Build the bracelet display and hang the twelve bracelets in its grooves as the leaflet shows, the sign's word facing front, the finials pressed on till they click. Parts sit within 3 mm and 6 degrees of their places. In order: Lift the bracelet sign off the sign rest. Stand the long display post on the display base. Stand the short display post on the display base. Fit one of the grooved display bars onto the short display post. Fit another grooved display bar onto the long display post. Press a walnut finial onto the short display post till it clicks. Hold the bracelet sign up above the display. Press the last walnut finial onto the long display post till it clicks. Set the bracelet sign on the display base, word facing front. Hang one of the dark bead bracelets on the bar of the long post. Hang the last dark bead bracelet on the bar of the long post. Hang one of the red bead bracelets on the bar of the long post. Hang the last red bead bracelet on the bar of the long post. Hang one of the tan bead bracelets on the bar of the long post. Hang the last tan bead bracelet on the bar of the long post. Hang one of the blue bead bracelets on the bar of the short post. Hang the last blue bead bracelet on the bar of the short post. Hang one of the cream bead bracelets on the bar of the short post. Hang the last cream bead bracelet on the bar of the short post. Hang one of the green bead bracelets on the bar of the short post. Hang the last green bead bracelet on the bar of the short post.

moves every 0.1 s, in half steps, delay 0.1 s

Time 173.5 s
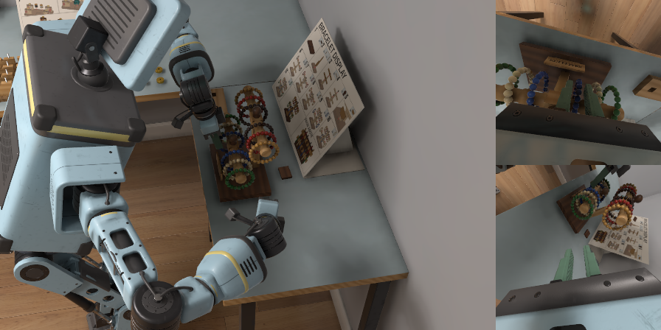C548 R512831508499557582514419557021e458788409 L483848584526596504481500598023e446795655

hold
hold
L500500500502500500478
hold
L500500498500500500500
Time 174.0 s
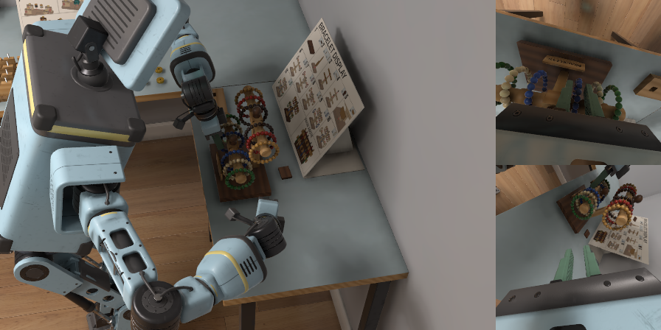C548 R512831508499557582514419557021e458788409 L483849584526596505481500598011e446795655

L500500500
hold
L500494502
L500490504
hold
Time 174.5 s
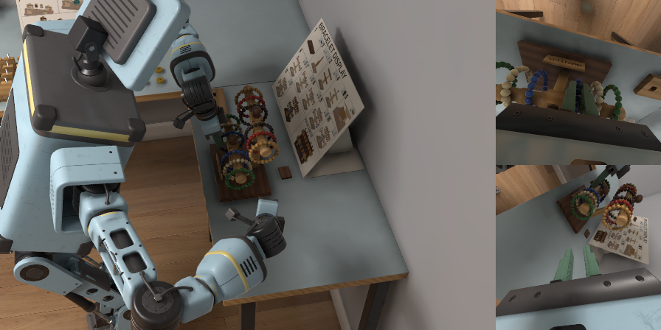C548 R512831508499557582514419557021e458788409 L483848585526596505481500598010e446794655

hold
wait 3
L500504500500498500500
L500508500500496500512
L500508500
hold
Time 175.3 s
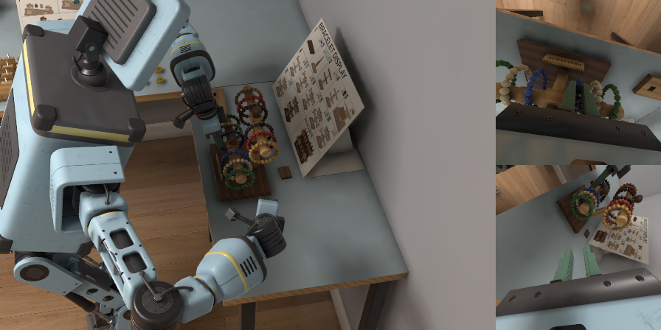C548 R512831508499557582514419557021e458788409 L483849585526596505480500598023e446795655

hold
L498496500
L488482497
L476462496
L468432498e498456506
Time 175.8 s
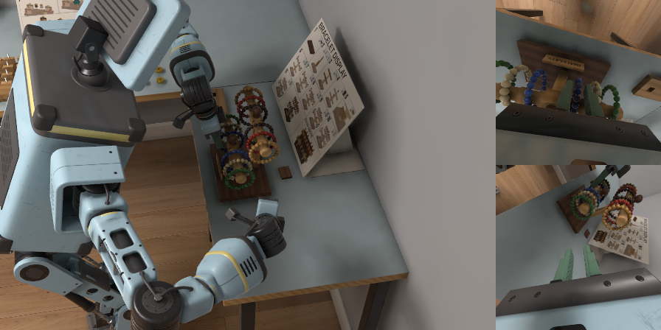C548 R512831508499557582514419557021e458788409 L482846584526596505479500598022e446793655

L468408504
L489400519
L515400533500502502500
L533400544
L538406545
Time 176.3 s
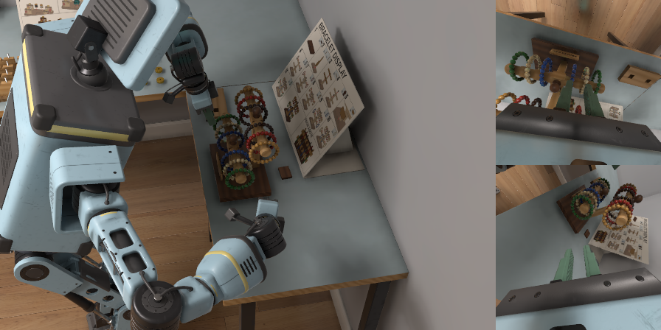C548 R512831508499557582514419557021e458788409 L479821589526596505480500598022e442778660

L537414541502500500500
L533426536
L522448526
L513470517500502500500
L507484508
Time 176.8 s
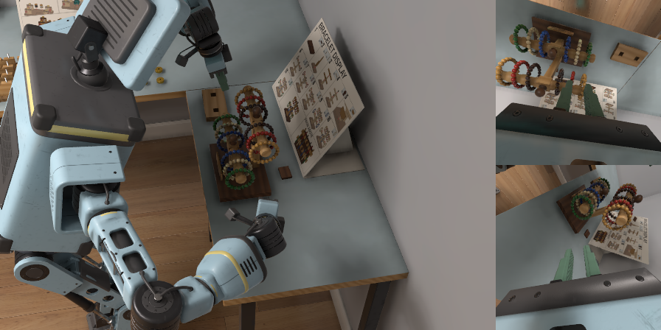C548 R512831508499557582514419557021e458788409 L487802599526597505481500598022e439771661

hold
hold
hold
hold
hold
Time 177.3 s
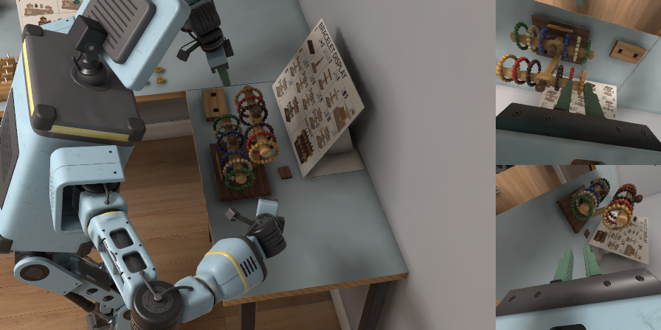C548 R512831508499557582514419557021e458788409 L487801599526597505481500598022e439770661

hold
hold
hold
hold
hold
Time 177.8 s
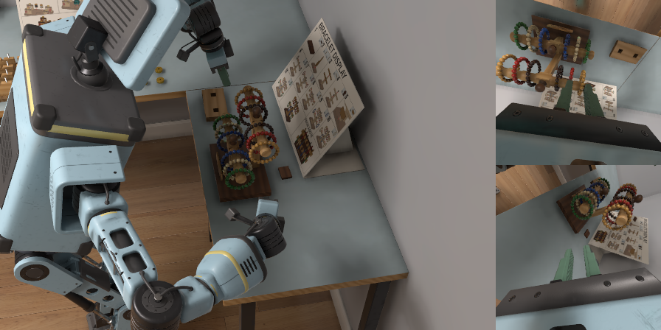C548 R512831508499557582514419557021e458788409 L487801599526597505481500598022e439770661

done
